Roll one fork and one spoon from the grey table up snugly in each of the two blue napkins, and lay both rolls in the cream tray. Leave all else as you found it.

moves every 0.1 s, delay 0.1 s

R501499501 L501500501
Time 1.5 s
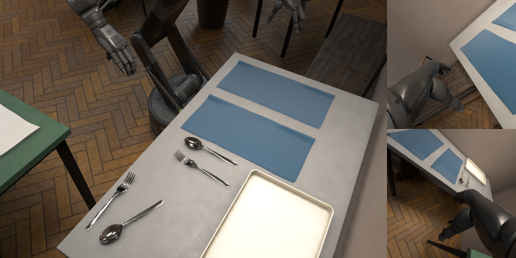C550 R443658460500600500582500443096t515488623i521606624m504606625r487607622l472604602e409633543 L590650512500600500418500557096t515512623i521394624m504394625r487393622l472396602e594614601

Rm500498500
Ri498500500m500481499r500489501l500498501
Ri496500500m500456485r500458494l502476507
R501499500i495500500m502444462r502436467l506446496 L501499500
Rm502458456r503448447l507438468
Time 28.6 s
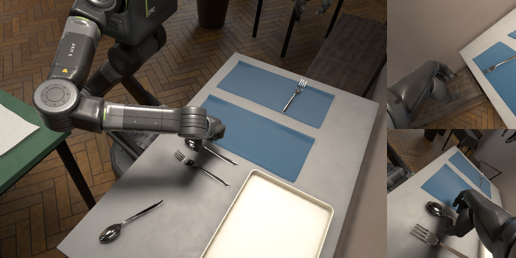C550 R514682394500600500550500586020t517522606i517572608m506544574r490541566l479539559e429619370 L609630504500600500415500553039t515480624i521426625m504426625r488425622l473423609e561628574

R500504500t500503500i500497500e501498499
R500510500500500499500t501505500i501495500
R501515500
R501516501i501495500
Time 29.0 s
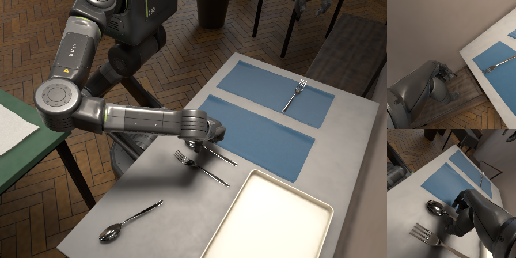C550 R514684394500600500550500586015t517526606i517568608m506544574r490541566l479539559e429619369 L609631504500600500415500553039t515480624i521426625m504426625r488425622l473423609e562629574

R501513500i500495500
R500508500t500501500i500495500
R500503500t500502500i500495500
Rt500503500i501495500
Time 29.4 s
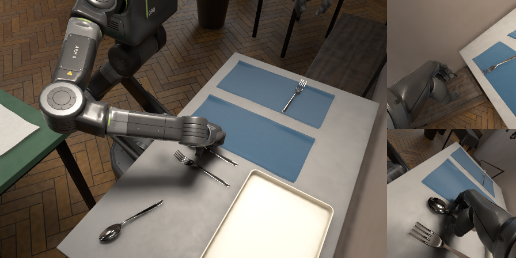C550 R514690394500600500550500586010t518528606i518562608m506544574r490541566l479539559e431622370 L609630504500600500415500553039t515480624i521426625m504425625r488425622l473423609e562629574

Rt500504500i501495500
R499499501t500504500i501495500
Rt500504500i500495500
Rt500503500i500495500
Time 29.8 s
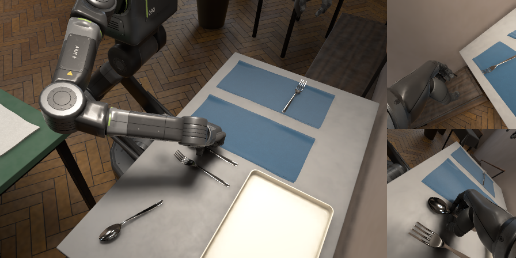C550 R514690394500600500550500586003t518532606i519557608m506544574r490541566l479539559e431622370 L609630504500600500415500553039t515480624i521426625m504425625r488425622l473423609e562629574

Rt500503500i500495500
Rt500503500
R500496501t500499500i500499500
R500492501t500501499i500498498
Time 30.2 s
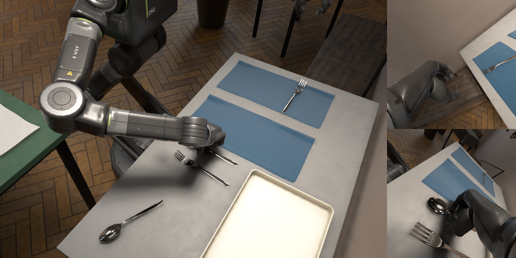C550 R514689394500600500550500586000t517535607i519553609m506544574r490541566l479539559e431622370 L609630504500600500415500553039t515480624i521426625m504425625r488425622l473423609e562629574

R500486501t500504497i501495496m500500497r500500497l500501498
R499482500i501495497l501500497
R499480500t501504498i501495498m500500497l501500497
R499484500501500500500t501504499m500500497r500500497l501501498
